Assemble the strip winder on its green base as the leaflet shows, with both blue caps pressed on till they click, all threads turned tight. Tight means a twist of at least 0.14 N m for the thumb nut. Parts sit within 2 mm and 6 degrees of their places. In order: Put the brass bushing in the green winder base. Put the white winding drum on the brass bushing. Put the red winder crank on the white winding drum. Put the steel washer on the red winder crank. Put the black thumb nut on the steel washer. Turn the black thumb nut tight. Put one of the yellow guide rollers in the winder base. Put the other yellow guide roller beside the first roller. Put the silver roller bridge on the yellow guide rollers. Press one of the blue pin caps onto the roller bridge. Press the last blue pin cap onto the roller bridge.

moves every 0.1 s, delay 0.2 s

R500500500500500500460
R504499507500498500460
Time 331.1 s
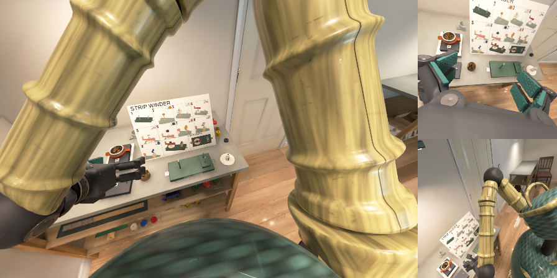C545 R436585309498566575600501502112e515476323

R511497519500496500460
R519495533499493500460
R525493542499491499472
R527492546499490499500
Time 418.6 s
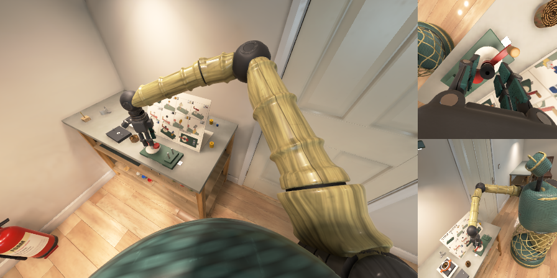C545 R419630381500600500474500596042e533535370

R500500500500448500500
R500500499499448499500
R499501499499447499500
R499501499499447500500
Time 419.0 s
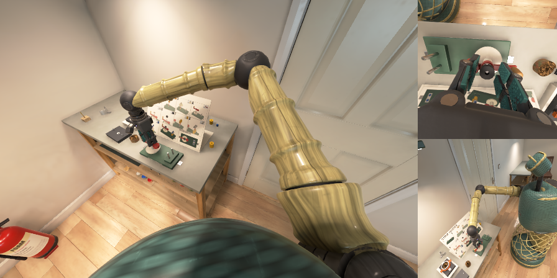C545 R420630381500600501418500557042e535540372

R500500500499448500500
R500500500499448500500
R499500500500448500500
R500500500500448500500
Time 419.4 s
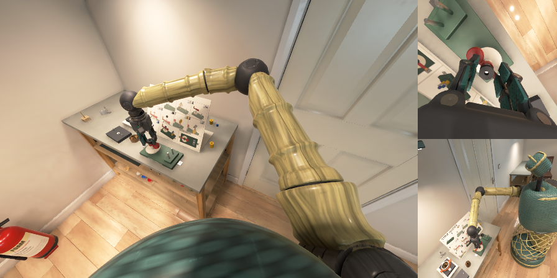C545 R419630381500600500404500472042e536547374

R500500499499448500500
R500500500499448500500
R500500500500460500500
R500500500500481500500
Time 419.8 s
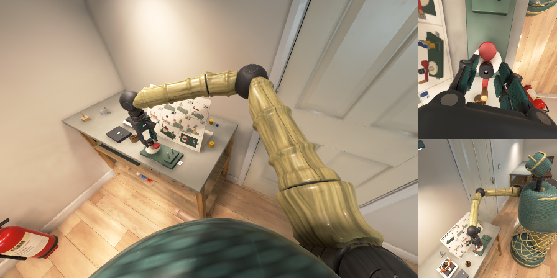C545 R419630381500600500453500412042e537552375

R500500499500495500500
hold
hold
R500499500500500500475
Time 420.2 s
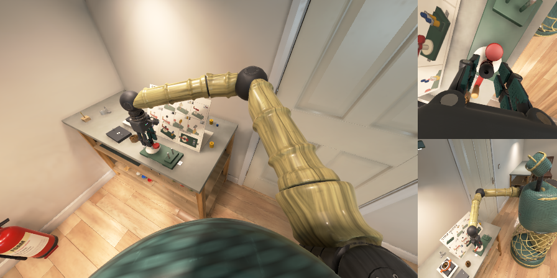C545 R420630381500600500469500405042e538552375

hold
hold
hold
hold
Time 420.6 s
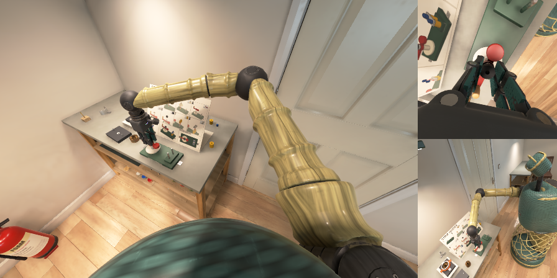C545 R420630381500600500469500405025e538552375

hold
R499500498500512500490
R499500498500533500500
R499500498501548500500
R499500498501552500500
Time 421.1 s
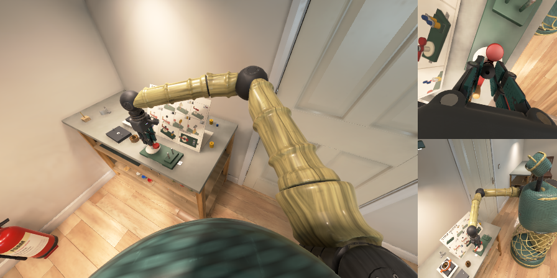C545 R420630381500600500456500410025e537551374

R499500498501553500500
R499500498501553500500
R499500498501553499500
R499500498501553499500
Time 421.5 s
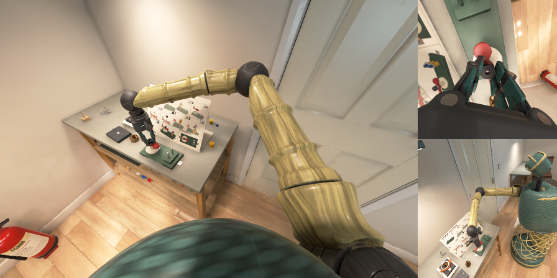C545 R420630381500600500406500467024e537547373

R499500498501553500500
R499500498501553500500
R499500498501553499500
R499500498501553499500
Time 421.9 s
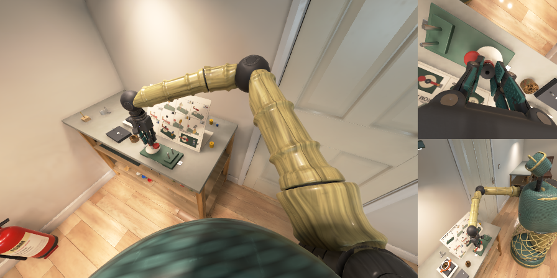C545 R420630381500600500406500535024e536543372

R499500498501553500500
R499500499501553500500
R499500499501553500500
R499500499501553500500
